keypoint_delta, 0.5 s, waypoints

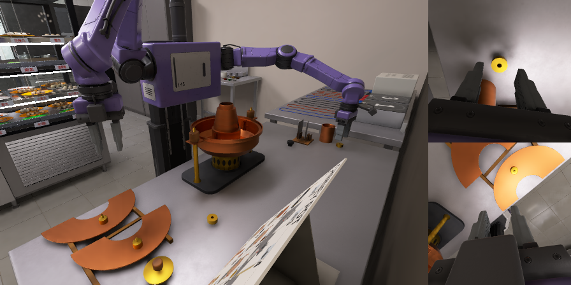R -266 231 497, 0 100 0, -97 0 -25, 36. L 575 399 926, 0 100 0, -77 0 -64, 50. Base. Camera 455, -1 41 91, 100 2 0

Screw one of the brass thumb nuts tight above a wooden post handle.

R500500500500500500500500500 L499538500498500505505500495 B500500500
